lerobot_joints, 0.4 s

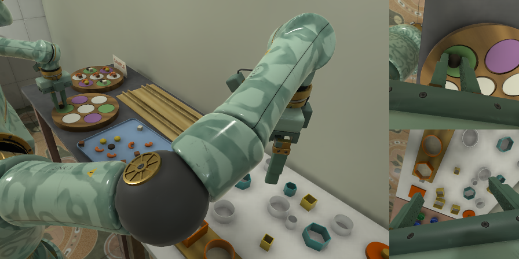R joints 156 62 -125 79 -120 135 -167, 497 -470 295, -1 0 -100, 77 64 0, 110. L joints 81 86 -74 131 116 -103 -10, 377 369 47, 0 0 -100, 100 5 0, 20. Torso joints 215. Base. Camera 117 -653 634, 56 57 -59, 74 -67 5
{"right_j1.pos": 155.6, "right_j2.pos": 61.5, "right_j3.pos": -125.4, "right_j4.pos": 79.0, "right_j5.pos": -120.1, "right_j6.pos": 134.6, "right_j7.pos": -167.3, "right_grip.pos": 100, "left_j1.pos": 80.8, "left_j2.pos": 86.3, "left_j3.pos": -74.3, "left_j4.pos": 131.1, "left_j5.pos": 116.4, "left_j6.pos": -103.2, "left_j7.pos": -10.0, "left_grip.pos": 18, "t1.pos": 215.1, "forward.pos": 0.0, "left.pos": 0.0, "turn_left.pos": 0.0}

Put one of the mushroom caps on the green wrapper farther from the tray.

{"right_j1.pos": 155.6, "right_j2.pos": 61.5, "right_j3.pos": -125.4, "right_j4.pos": 79.0, "right_j5.pos": -120.1, "right_j6.pos": 134.6, "right_j7.pos": -167.3, "right_grip.pos": 100, "left_j1.pos": 80.1, "left_j2.pos": 86.3, "left_j3.pos": -74.7, "left_j4.pos": 131.0, "left_j5.pos": 115.2, "left_j6.pos": -102.1, "left_j7.pos": -10.5, "left_grip.pos": 28, "t1.pos": 215.1, "forward.pos": 0.0, "left.pos": -0.1, "turn_left.pos": 0.0}
